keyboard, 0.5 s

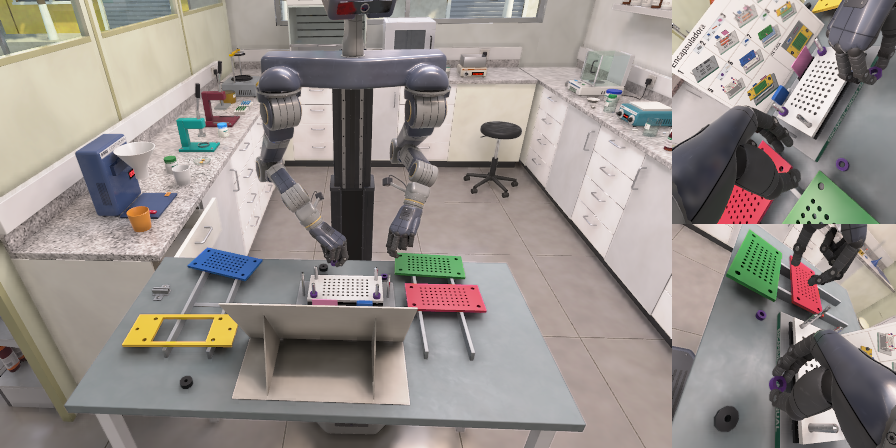R -17 780 1049, 1 100 0, 91 -1 -41, 14, tips 15 30 124, 23 58 125, 7 59 125, -10 42 56, -22 41 52. L 173 722 1023, 0 100 0, 53 1 85, 29, tips 16 -25 124, 24 -69 126, 7 -69 125, -10 -40 66, -22 -39 59. Base. Camera 854, -1 52 85, 100 2 0

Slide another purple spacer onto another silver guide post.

R> a50 r41 s56 e7 x14 thumb 1 -4 1 index 1 2 1 ring 0 1 0 little 0 1 -1 L> a1
